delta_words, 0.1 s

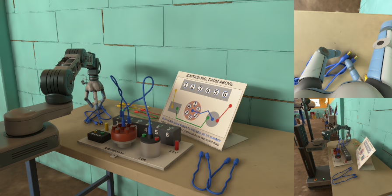R -333 516 1717, 0 100 -1, 98 0 22, 25, tips 0 -22 157, 124 0 138, 0 22 157, -124 0 138. Base. Camera 529, -1 27 96, 100 2 0

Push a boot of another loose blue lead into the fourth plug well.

R right 4 down 5 away 1 tipaway 0 open 1t500500500i500500500m500500500r501500500 B500500500
